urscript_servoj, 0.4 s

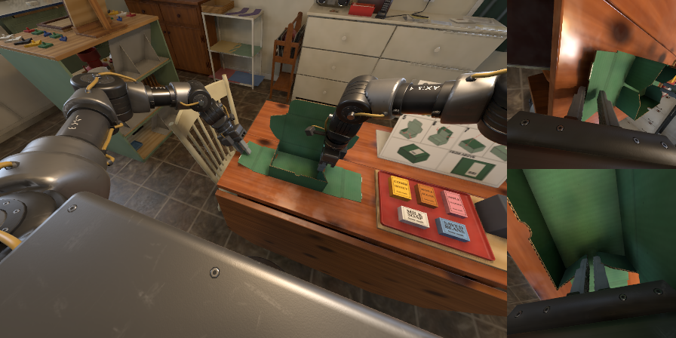R joints 103 6 -121 85 -62 15 81, 556 -85 810, 0 0 -100, 100 -3 0, 9. L joints 83 45 -101 88 -48 22 137, 555 222 774, 0 -60 -80, -1 -80 60, 22. Torso joints 633. Base. Head 20 55. Camera 115 26 1319, 55 20 -81, 34 -94 0
servoj([1.8021, 0.0981, -2.1094, 1.4866, -1.0777, 0.2698, 1.4200]) # right
rq_move(234) # right
servoj([1.4437, 0.7868, -1.7623, 1.5392, -0.8325, 0.3861, 2.3872]) # left
rq_move(203) # left
set_torso([0.633])
set_base([0.000, 0.000, 0.0000])
set_head([0.3510, 0.9519])

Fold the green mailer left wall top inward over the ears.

servoj([1.7804, 0.0960, -2.1189, 1.4731, -1.0641, 0.2621, 1.4104]) # right
rq_move(233) # right
servoj([1.4114, 0.7518, -1.7343, 1.5511, -0.7577, 0.3998, 2.4418]) # left
rq_move(204) # left
set_torso([0.632])
